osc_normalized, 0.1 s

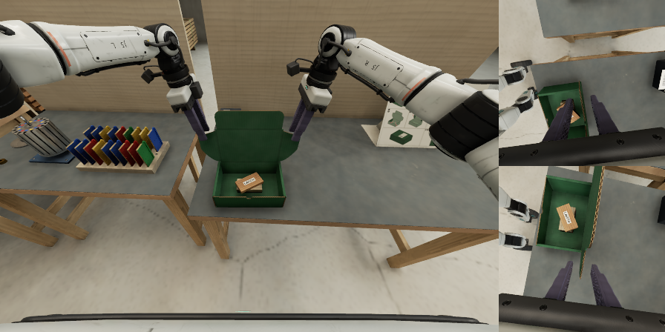R 612 -154 1003, 0 17 -99, 100 1 0, 40. L 613 157 1004, 1 -18 -98, 100 0 0, 40. Base. Head 0 48. Camera 148 0 1354, 66 0 -75, 0 -100 0

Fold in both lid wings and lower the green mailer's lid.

[-0.003, 0.003, -0.032, 0.000, 0.000, 0.000, 0.44, 0.000, -0.007, -0.034, 0.000, 0.000, 0.000, 0.44, 0.000, 0.000, 0.000, 0.000, 0.000]
